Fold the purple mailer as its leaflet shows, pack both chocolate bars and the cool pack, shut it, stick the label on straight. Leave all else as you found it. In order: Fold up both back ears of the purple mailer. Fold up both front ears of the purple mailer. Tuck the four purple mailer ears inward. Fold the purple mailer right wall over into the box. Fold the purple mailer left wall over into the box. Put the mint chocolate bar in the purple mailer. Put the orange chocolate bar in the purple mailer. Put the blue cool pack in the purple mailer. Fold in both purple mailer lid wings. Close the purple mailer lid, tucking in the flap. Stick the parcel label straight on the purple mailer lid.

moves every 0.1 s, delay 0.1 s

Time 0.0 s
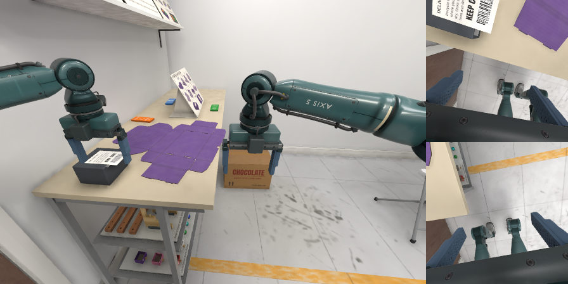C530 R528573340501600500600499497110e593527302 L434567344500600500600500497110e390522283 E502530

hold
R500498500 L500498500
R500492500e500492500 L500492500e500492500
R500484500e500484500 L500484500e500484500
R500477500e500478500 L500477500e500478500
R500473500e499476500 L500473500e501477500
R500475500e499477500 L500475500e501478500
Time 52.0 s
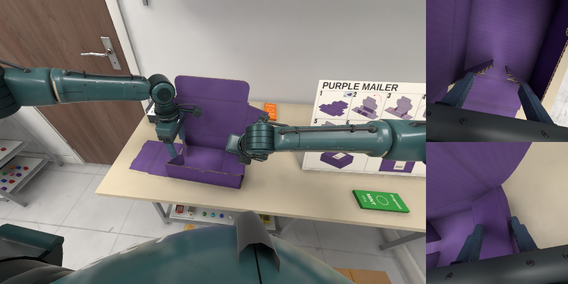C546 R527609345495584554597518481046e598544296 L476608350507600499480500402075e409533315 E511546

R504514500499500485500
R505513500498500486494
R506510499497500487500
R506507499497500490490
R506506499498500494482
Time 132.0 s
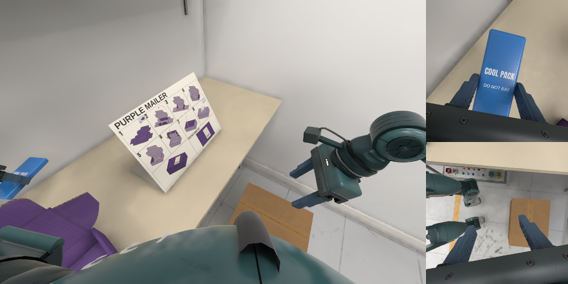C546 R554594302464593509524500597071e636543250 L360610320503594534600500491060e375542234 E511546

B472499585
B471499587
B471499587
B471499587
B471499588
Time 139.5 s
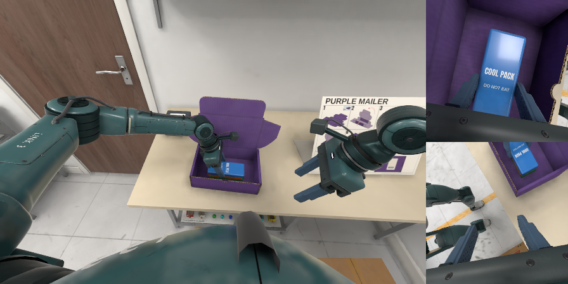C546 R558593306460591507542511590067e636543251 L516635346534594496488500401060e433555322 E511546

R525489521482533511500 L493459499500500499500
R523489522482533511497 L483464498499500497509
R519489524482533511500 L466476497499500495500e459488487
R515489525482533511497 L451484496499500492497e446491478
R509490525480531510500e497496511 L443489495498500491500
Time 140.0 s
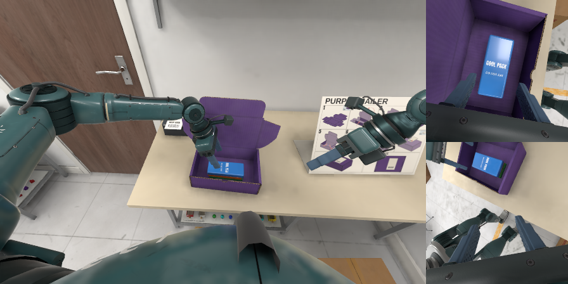C546 R570587317446584507578547543060e637542248 L509618346537593496488500401069e421547319 E511546

R503490526478530510497 L442489495498500491496
R497490528477529510500 L443490495498500492500
R492490529476528511497 L441490494498500492497
R488490530476528511500 L441490494498500491500
R486490531475528511497 L442489495498500491496
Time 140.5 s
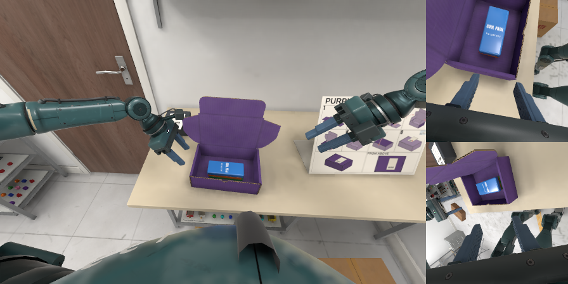C546 R571582331435576507573564477052e633541257 L479612344551586494488499401059e394546301 E511546

R485490531474527511500 L444489496498500491500
R486491530473526511497e485495526 L449489498498500491497
R486491530472525511500 L463489506498500491500
R486490530471524510500 L481488515498500491496
R485491530470523510500 L505488528498500492500
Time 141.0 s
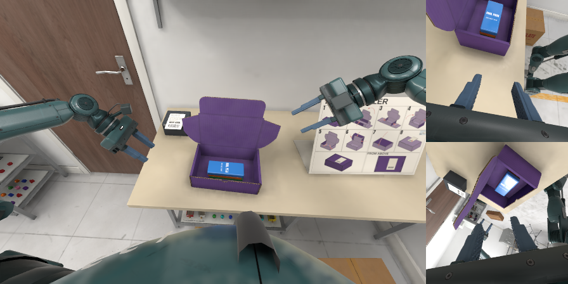C546 R564577347425566506536549421046e626540272 L452606343565575491489498401052e381544284 E511546

R486490531470523511496 L523488538498500492496e522505534
R486490531471523511500 L535488544499500491500e530506542
R487491529473522510500e478505522 L539487546499500491496
R491494518482514506500 L540487546499500491500
L537488543499500491500
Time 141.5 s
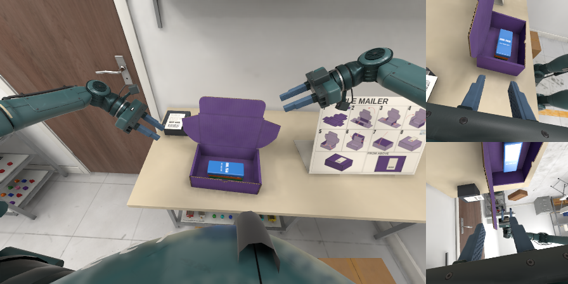C546 R556572363416554507493502400042e614541285 L463600362576564489488497401040e393547300 E511546

L524493527
hold
L500500501500499500500
hold
hold
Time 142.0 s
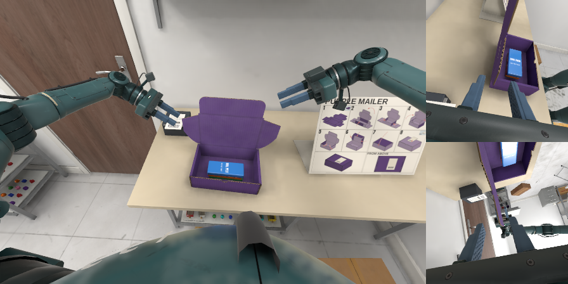C546 R556571364416553508488496401042e612541286 L473597374581557488488497401040e405550310 E511546

hold
R500500500
R495503501501500500497 L504503499
R486508502502501500500 L512509499500499500500
R480513502503501500500 L519514498499499500497
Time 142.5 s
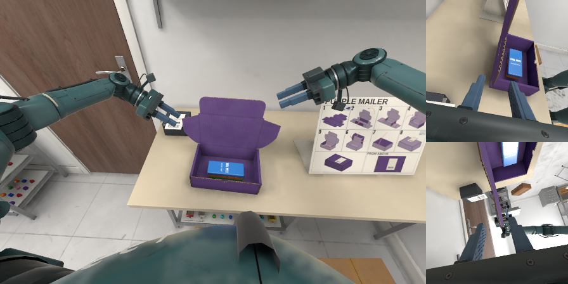C546 R554572365416553508488497401039e612542286 L475598374581557488488496401040e405551310 E511546

R478514503504501500500 L521515498499499500500
R478514503504500500497 L521514498
R478513502504500499500 L521515498500498500500
R483510502 L517511499
R491506501 L508506499
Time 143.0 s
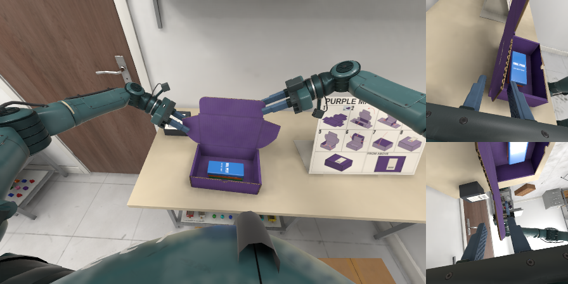C546 R543579366416553513488504401036e611546287 L485605373581557490491495401037e409555312 E511546

L502501500
hold
R500499499501500500465 L500499500500500500463
hold
R501500500 L500500500
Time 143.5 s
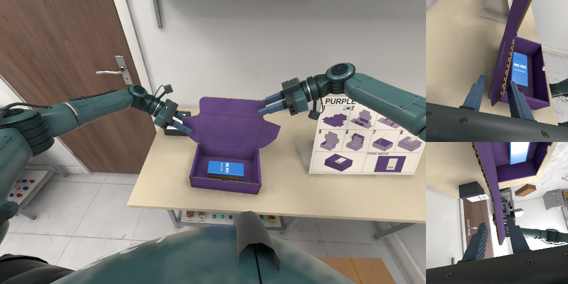C546 R542580366416553513487504401033e610547287 L487606373582557490491495401037e410556312 E511546

hold
hold
hold
hold
hold
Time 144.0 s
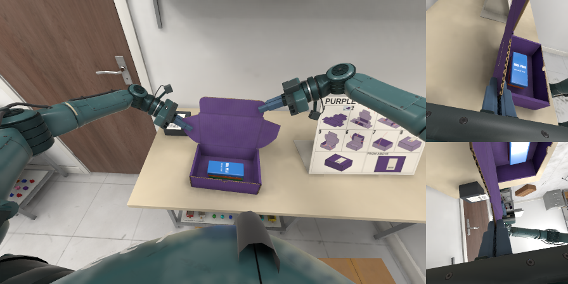C546 R542580366416553513488505401002e610547287 L487606373582557490491495401002e410556312 E511546

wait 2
R499501497512500499500
R499501494524501497500
R499503492529501496500e525506476
R500503493530500496500
R500505494530500496500
